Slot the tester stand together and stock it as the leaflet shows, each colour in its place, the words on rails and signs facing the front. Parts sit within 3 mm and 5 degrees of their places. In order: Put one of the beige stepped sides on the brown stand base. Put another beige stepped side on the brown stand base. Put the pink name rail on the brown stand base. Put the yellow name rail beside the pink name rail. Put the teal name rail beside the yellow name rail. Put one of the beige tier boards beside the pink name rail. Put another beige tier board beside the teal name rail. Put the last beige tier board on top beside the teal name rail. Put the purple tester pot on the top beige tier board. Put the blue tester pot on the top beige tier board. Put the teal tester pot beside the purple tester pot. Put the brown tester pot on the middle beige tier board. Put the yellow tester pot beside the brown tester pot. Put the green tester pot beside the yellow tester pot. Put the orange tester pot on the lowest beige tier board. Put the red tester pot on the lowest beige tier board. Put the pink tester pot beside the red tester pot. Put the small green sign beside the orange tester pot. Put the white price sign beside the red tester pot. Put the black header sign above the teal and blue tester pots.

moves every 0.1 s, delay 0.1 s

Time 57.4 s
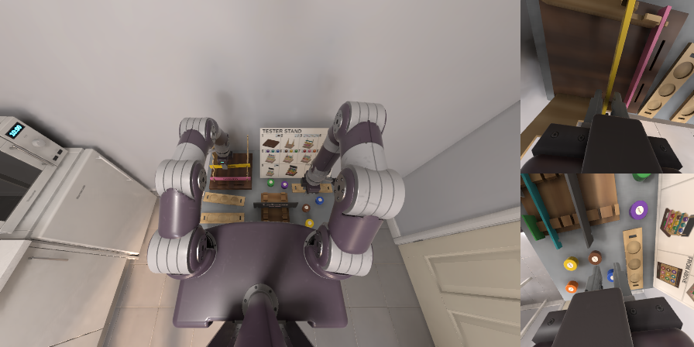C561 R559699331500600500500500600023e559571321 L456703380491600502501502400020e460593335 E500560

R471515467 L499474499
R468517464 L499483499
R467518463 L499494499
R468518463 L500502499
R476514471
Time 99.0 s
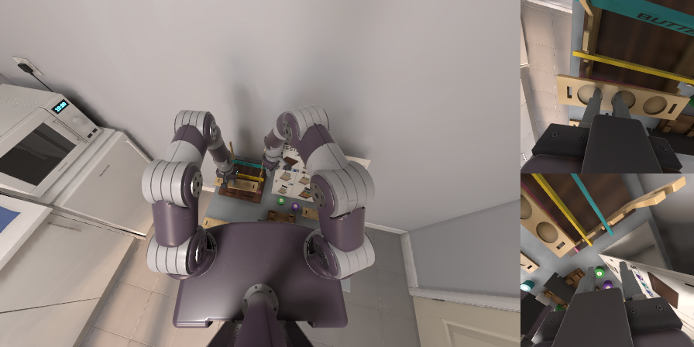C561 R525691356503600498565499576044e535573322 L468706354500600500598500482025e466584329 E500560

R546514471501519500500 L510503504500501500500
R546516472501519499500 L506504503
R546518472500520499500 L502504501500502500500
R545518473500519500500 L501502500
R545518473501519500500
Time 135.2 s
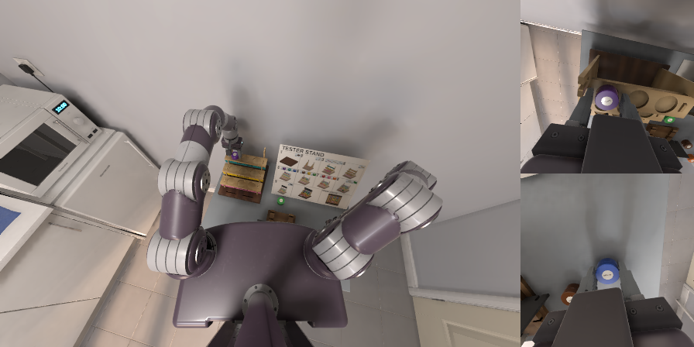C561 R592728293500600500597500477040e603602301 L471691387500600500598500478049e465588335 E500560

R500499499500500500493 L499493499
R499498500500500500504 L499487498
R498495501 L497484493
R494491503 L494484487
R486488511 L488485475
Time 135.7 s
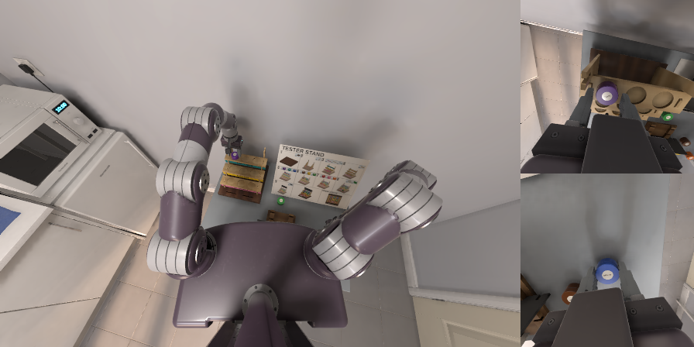C561 R591726294500600500597500477040e601600302 L470686384500600501598500478049e465582333 E500560

R477486519 L482485464
R469483528 L478485455
R463480533 L477484452
R460478535 L478484453
R460478535 L480486456
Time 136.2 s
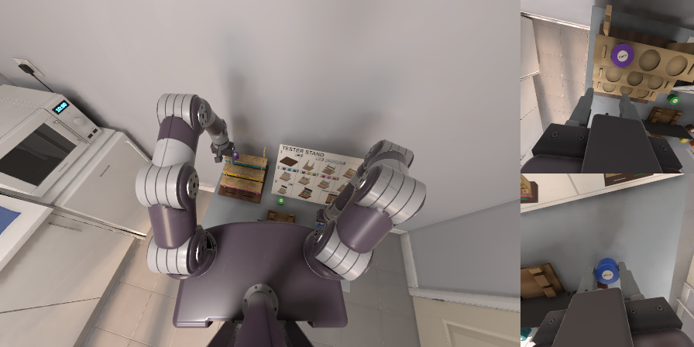C561 R576717308501600500597499477040e580591317 L461678363500600501598500478049e459564322 E500560

R460479536 L484489463
R461479535 L488493472
R461478536 L493499483
R461478536 L496504492
R461479536e465481508 L499505497e499503501
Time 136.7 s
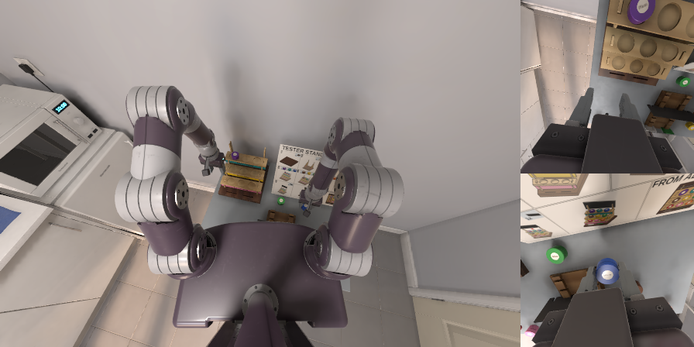C561 R556707327501600500597499477040e555579323 L455676351500600501598500478049e456558316 E500560

R462479537e481490506 Le500501503
R462479536
R461477536
R461478535
R461478536
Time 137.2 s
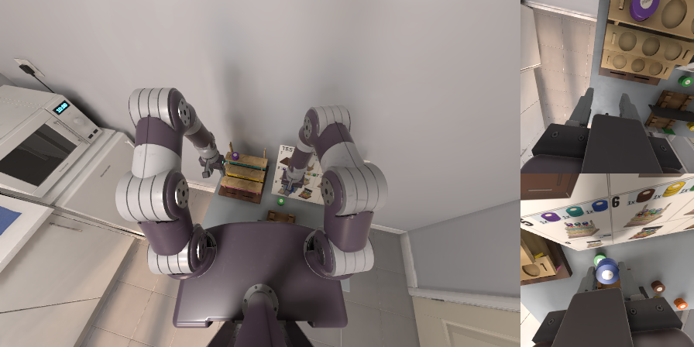C561 R538698343501600500597499477040e540573323 L455678351500600500598500478049e456560316 E500560

R461478536
R462478536
R463480535
R465483533
R469489528501499501500
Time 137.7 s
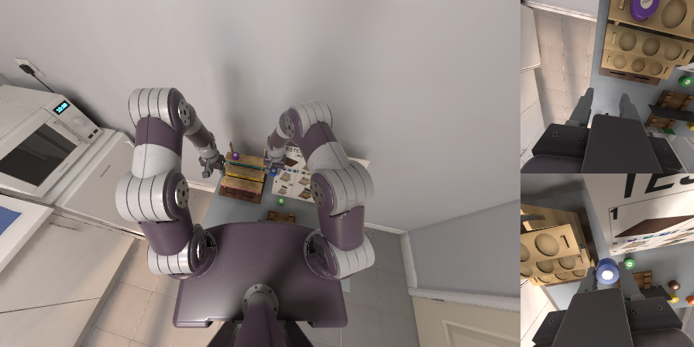C561 R518687362501600500597499477040e530574324 L455678351500600500598500478049e456560316 E500560

R474495523
R481500518
R485502514
R485505514
R484507515
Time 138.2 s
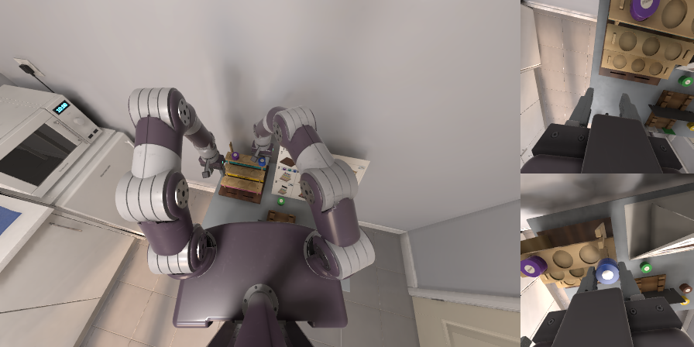C561 R506686373500600500598500478040e525581327 L455678351500600500598500478049e456560316 E500560

R487507512
R491505507
R496502503
hold
R501499499
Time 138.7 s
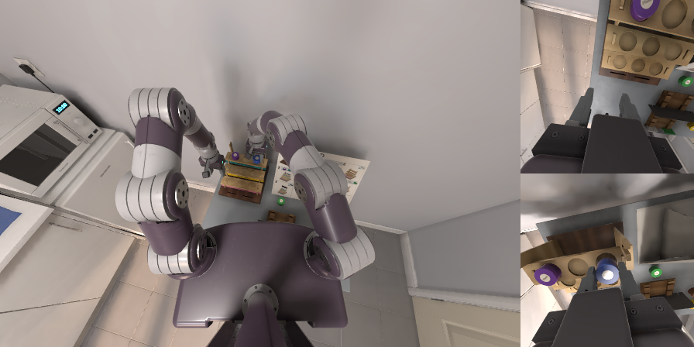C561 R501689378500600501598500478040e523587329 L455678351500600500598500478049e457560316 E500560

hold
hold
hold
R502499499 L501499499
L502499499
hold
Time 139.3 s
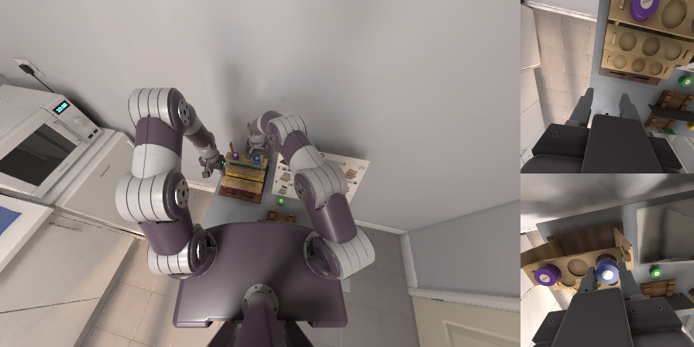C561 R501690378500600501598500478040e523587329 L456678351500600500598500478049e457560316 E500560

R501499499
hold
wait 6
R500501501 Le500503497
R499503502
R499503501
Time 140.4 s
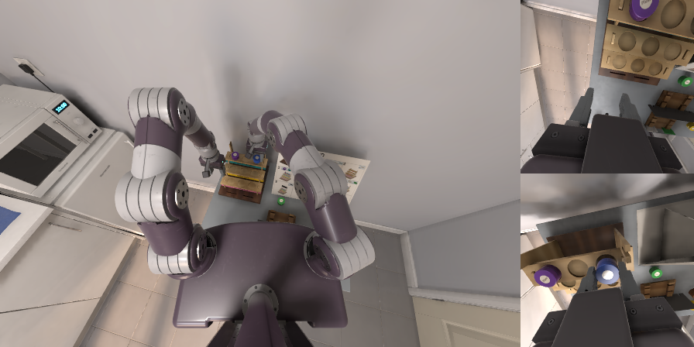C561 R501689379500600500598500478040e523587329 L456676351500600500598500478049e457558315 E500560

R500500501
R501501499
R501501499
R501502498
R500503499
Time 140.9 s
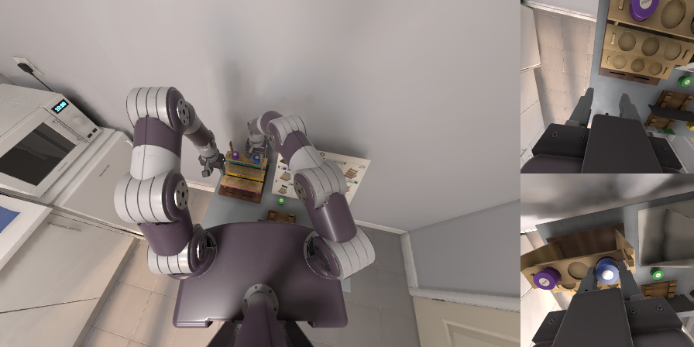C561 R501690379500600501598500478040e523588329 L456676351500600500598500478049e457559315 E500560

R500504499
R501504499
hold
hold
hold
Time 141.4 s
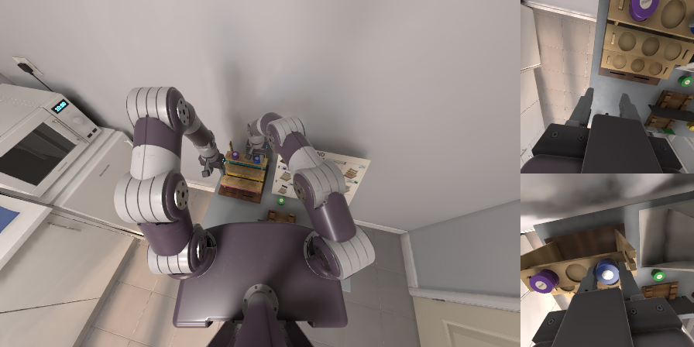C561 R501692379500600501598500478040e523589329 L456676351500600500598500478049e457559315 E500560

R500499499500500500510
R500499499500500500509
hold
hold
R501495499 L503500497500499500513
R501489499 L507501492500497500500
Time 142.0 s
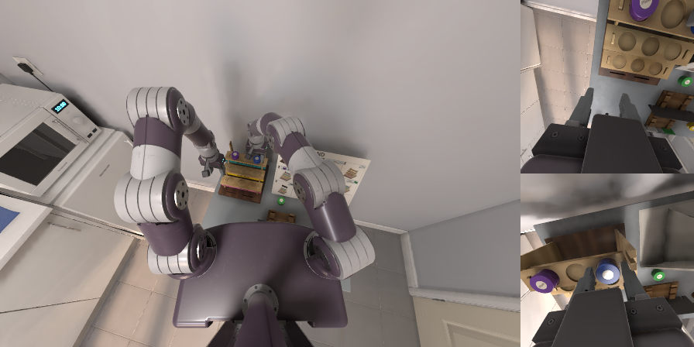C561 R501692379500600501598500478049e523589329 L456676351500600500598500478054e457559315 E500560

R504485497500499500500 L513503485500494500500
R508484493500498500500 L521506476500490500500
R517483485500495500500 L529508469500487500500
R528482476500490500500 L534510463500484500500
R537483470500487500513 L536510461500483500500
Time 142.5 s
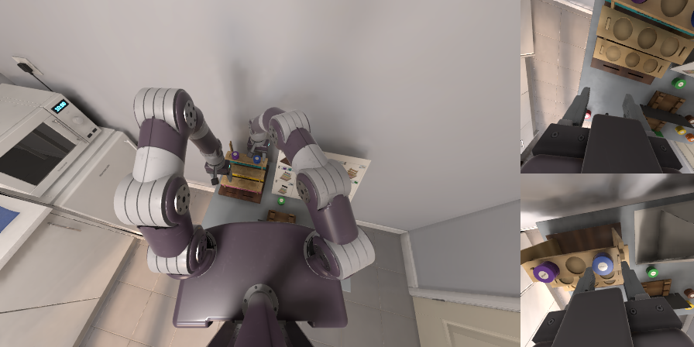C561 R507683374500600501599500486049e527578326 L468680338500600500600500498062e465558312 E500560

R543488466499486500500 L537511459500483500500
R546494463499485499500 L536511460500483500500
R546499462499485499500 L534511462500484500500
R546502462499485499500 L530510467500485499500
R546503462499485499500 L524510472500488499500
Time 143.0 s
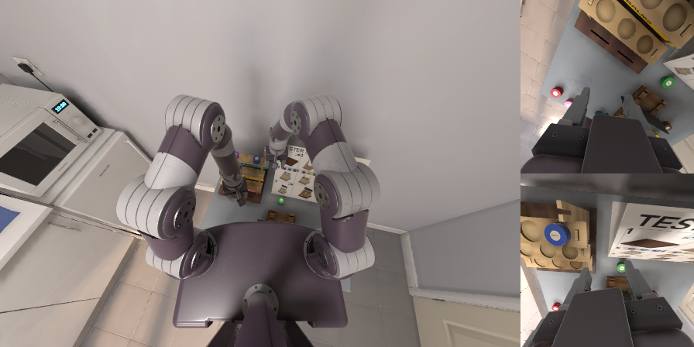C561 R530680356499600501599501512062e539564319 L485686319499600500596500527062e480561307 E500560

R546503462500485499500e516493494 L516510481500492500500e516509493
R546502463500485499500e528489490 L508510490500496500500e510510496
R546502462499485500500e530492488 L503507496
R546502462499485499500
R545503463499485499500
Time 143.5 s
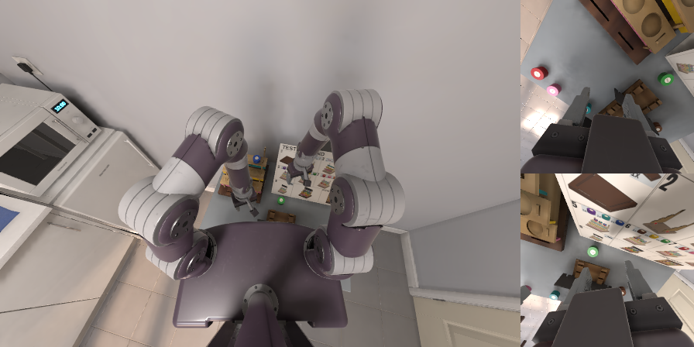C561 R554681337499600500593501538062e553558313 L490689314500600500594500534062e484563305 E500560

R544503464500486499500
R539503467500487499500
R531503473499489499500
R522504481499493499500
R512507489500496499500
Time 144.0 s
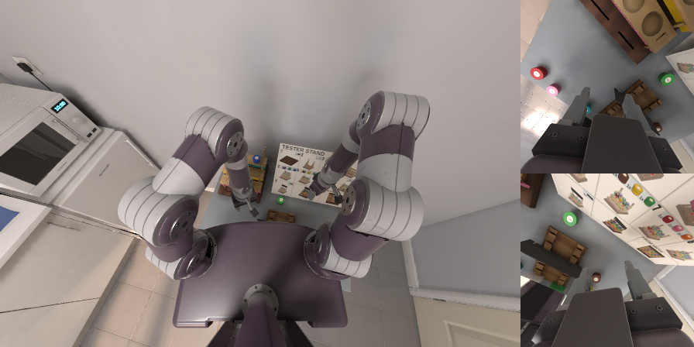C560 R570682324499600500583501555062e567557309 L489689315500600500594500534062e484563305 E500560

R504507495
hold
R500500499
hold
hold
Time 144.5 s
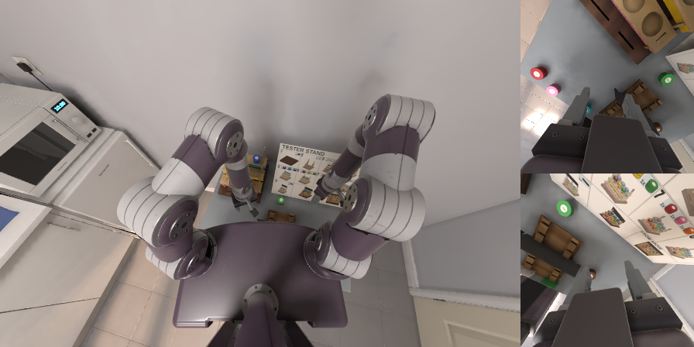C561 R573685322500600500582500557062e569559309 L489689315500600500594500534062e484563305 E500560

hold
hold
R498499499
L498500499
hold
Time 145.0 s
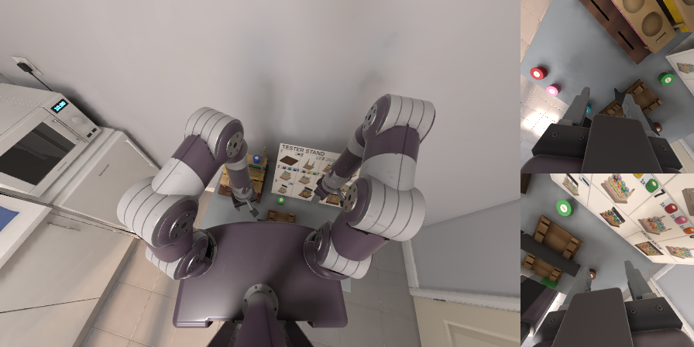C561 R572685322500600500582500557062e568559310 L489689315500600500594500534062e484563305 E500560

L499499499
hold
B500500499
B497502493
B491505481
B485510466
B479514453
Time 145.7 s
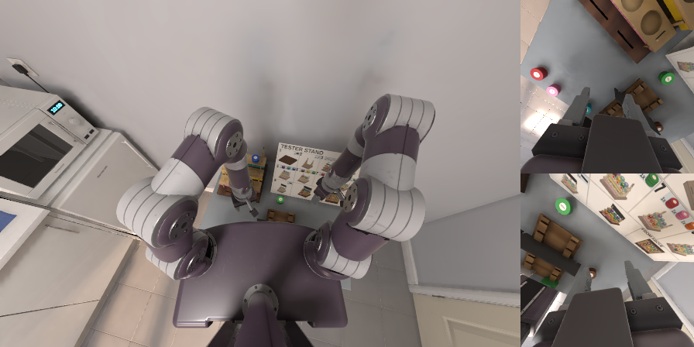C561 R572685321500600500582500557062e568558308 L489689314500600500594500534062e483563303 E500560

B475517441
R498499498 B471519433
B469521426
B467522423
B467523423
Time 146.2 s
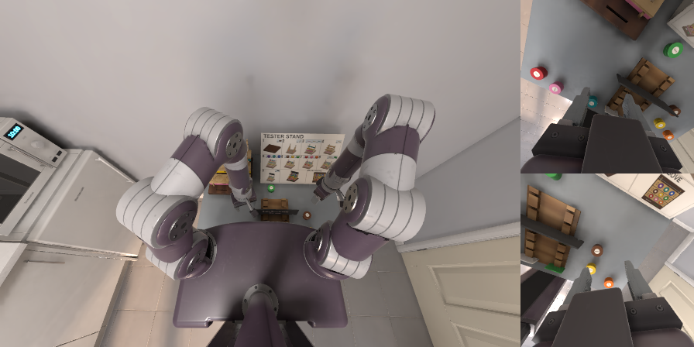C561 R572685322500600500582500557062e569559306 L489689314500600500594500534062e484563304 E500560

B468522426
B471520432
B475517440
B479514451
B484510464
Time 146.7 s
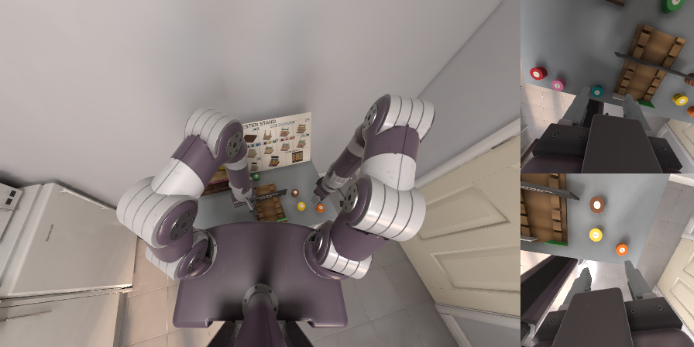C560 R573685323500600501582500557062e569559309 L489689315500600501594500534062e484563305 E500560

B490506479
B497502492
hold
hold
hold
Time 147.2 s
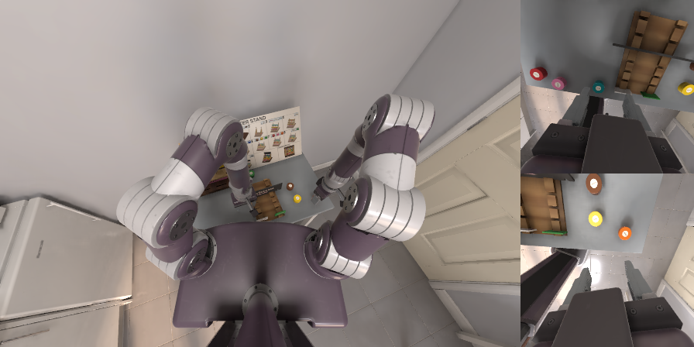C561 R572685322500600500582500557062e568559309 L489689314500600500594500534062e483563305 E500560

hold
hold
R499498498500504500500 L499504496500497500500
R500497499500508500500 L499510493500494500500
R500496499500512500500e500498498 L499518489500489500500e511516510
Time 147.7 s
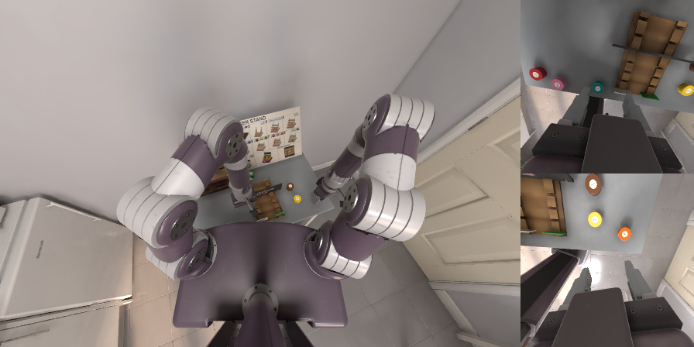C560 R573684322500600500585500553062e568558310 L489691314500600500593500538062e484565306 E500560

R500496498500514500500 L499524485500485500500e514523512
R500497498500513500500 L498528483501483500500e515528510
R500499498500511500500 L498530482501483500500
R499501498 L498529482500483500500
R499504498500502500500 L498529482500482499500
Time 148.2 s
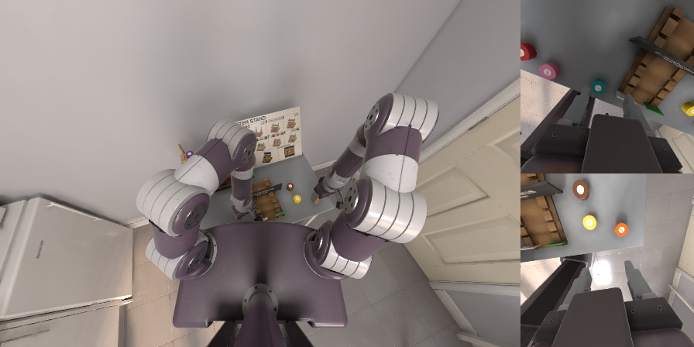C561 R573684322500600500594500535062e568558309 L489704306499600500579500561062e492579310 E500560

L498527484500484499500
L498523487500487499500
L499517492501493500500
L499511496
L499505498500500500500
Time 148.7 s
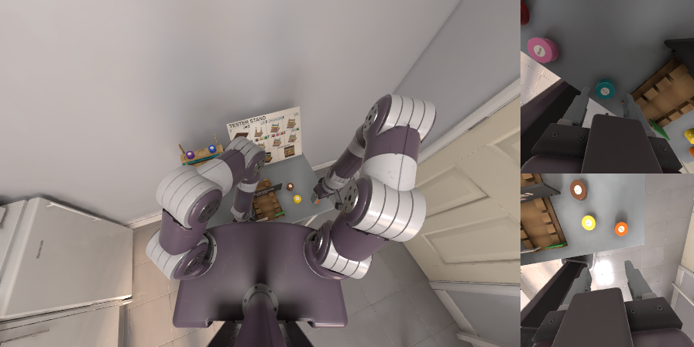C561 R573685321500600500594500535062e569559309 L488717300500600500564500577062e496592310 E500560

hold
hold
hold
hold
hold
L500504497
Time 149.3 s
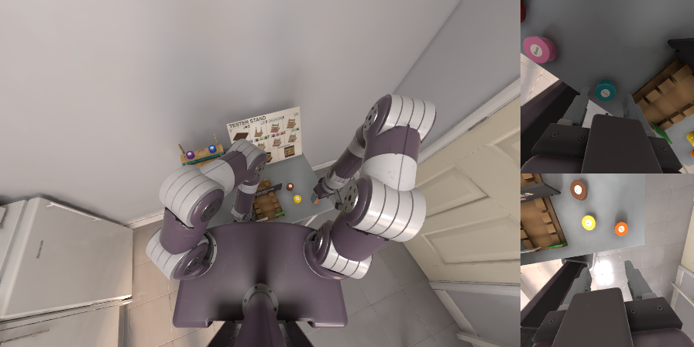C560 R573685322500600500594500535062e569559309 L488718300500600500564500577062e496592311 E500560

L500509496
L500514496
L499516498
L499513498
L499508499
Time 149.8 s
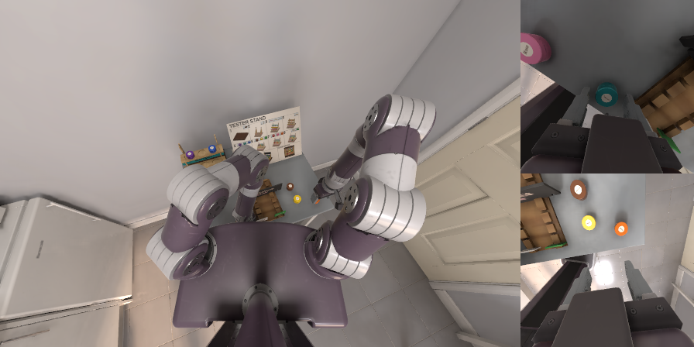C561 R573685321500600500594500535062e568559309 L489724299500600500564500577062e497599311 E500560

hold
hold
hold
L499500499500500500474
hold
hold
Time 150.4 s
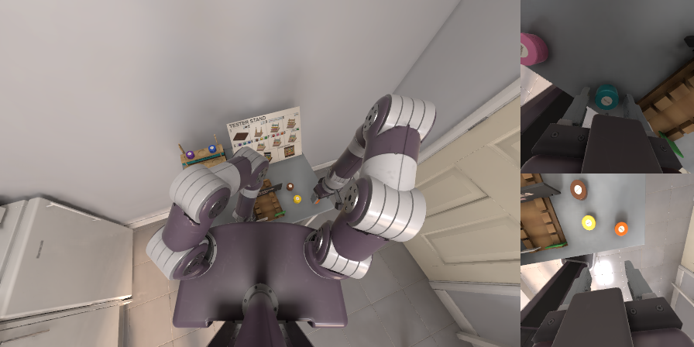C560 R573685322500600500594500535062e569559309 L488726299500600500564500577044e497600311 E500560

hold
hold
L500499499500500499494
L499497500
L497493502
L493490509501501500500
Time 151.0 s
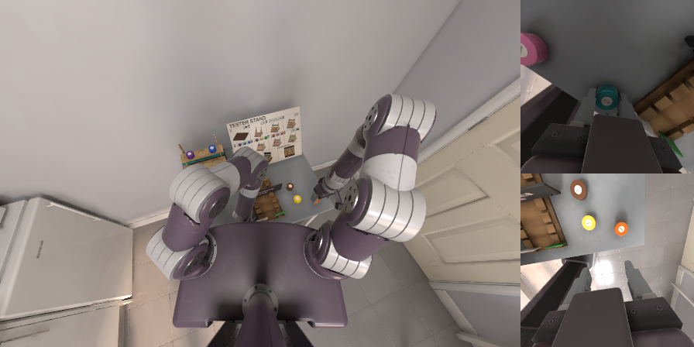C561 R573685322500600500594500535062e568559309 L488725299500600500564500577040e496599312 E500560

L486487519501503500500
L479483528500505500500
L473480536500506501500
L471479541500507501500
L470478542500507501500
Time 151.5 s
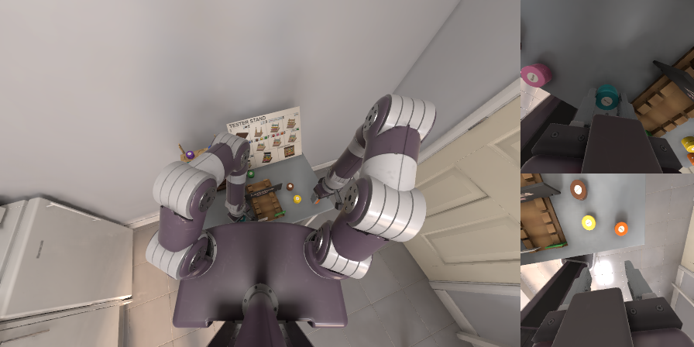C561 R573685321500600500594500535062e569559309 L477716315501600500571499571040e478589320 E500560

L470477543500507501500
L470477543501507501500
Re500500499 L470477543501507500500e470481509
L471477543500507500500
L470478543500507500500
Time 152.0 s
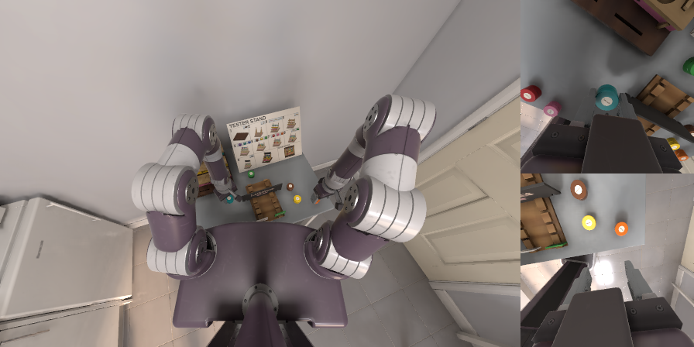C561 R573685322500600500594500535062e569559309 L463705335500600500578500562040e461579325 E500560

L469477543500507500500
L469477542500507500500
L470477543500507501500
L470478542501507501500
R500500499 L470477543501507501500
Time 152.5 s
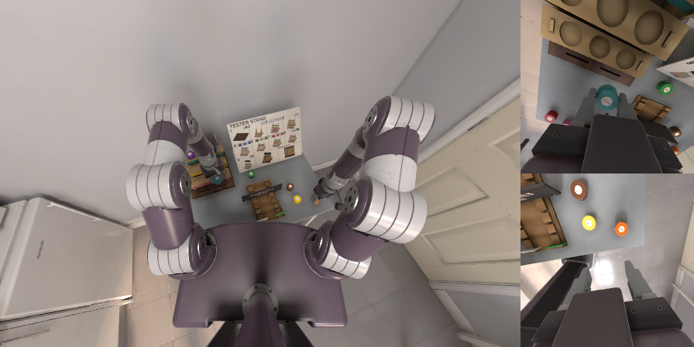C561 R573685321500600500594500535062e569559309 L446693360500600500586500550040e450575326 E500560

L471478542500507500500
L472479539500507500500
L474483536501506500500
L475488534501505501500
L478496531501505501500
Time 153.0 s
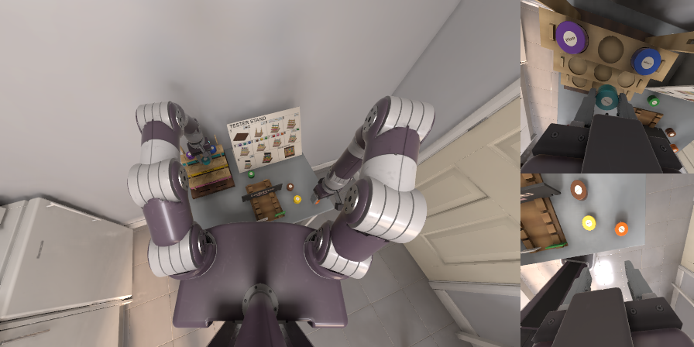C561 R573685321500600500594500535062e569559309 L432683380501600500592500540040e442580330 E500560

L480504528501505500500
L485508522
L490507514501502500500
L495504507
hold
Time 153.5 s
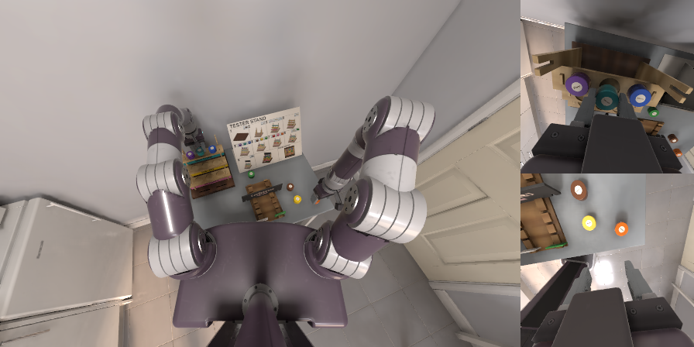C561 R573685321500600500594500535062e569559308 L425686390501600500594499535040e439591333 E500560

hold
hold
hold
hold
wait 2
L501499499
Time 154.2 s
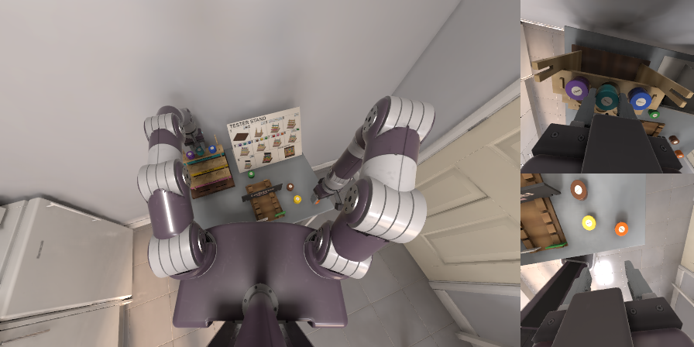C561 R573685321500600500594500535062e569559309 L425686391501600501594499535040e439591334 E500560

hold
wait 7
L502500500
L504502501
L503502500
L501501499
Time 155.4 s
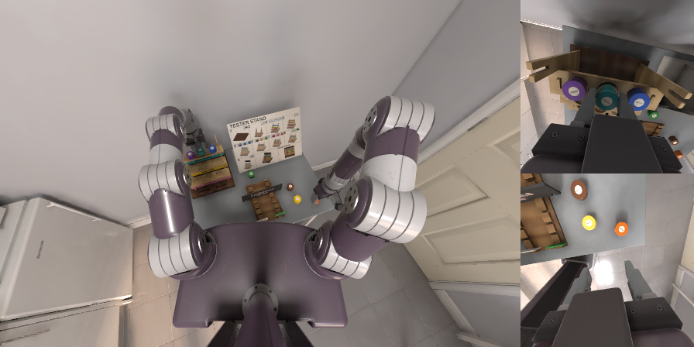C561 R573685321500600500594500535062e569559309 L426687391501600501594499535040e439592334 E500560

L500501499
L500501499
L500502499
L500503499
L500503499
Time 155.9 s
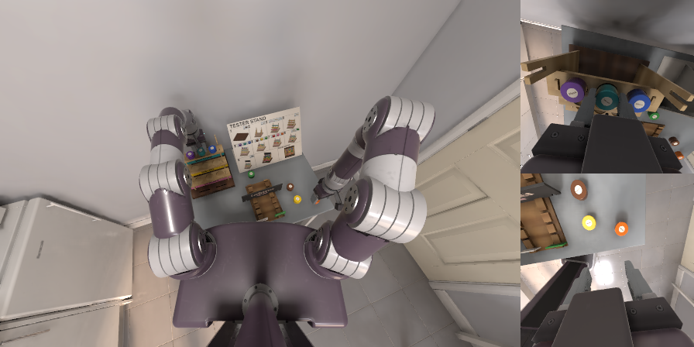C561 R573685321500600500594500535062e569559309 L426689391501600501594499535040e439593334 E500560

L500503499
hold
hold
hold
L500499499500500500510
L500499499500500500509
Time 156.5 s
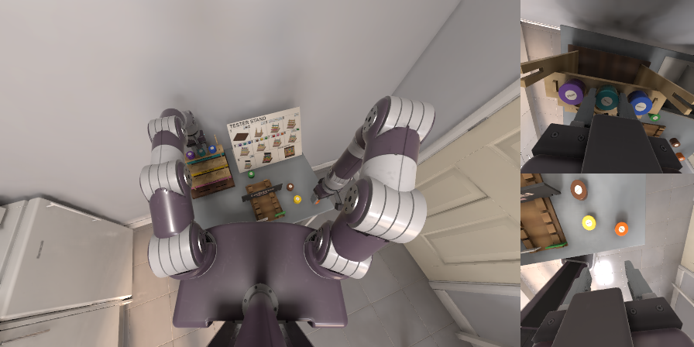C561 R573685321500600500594500535062e569559309 L425690391501600501594499535045e439594335 E500560

hold
hold
L501496498
L501490498
L503484498
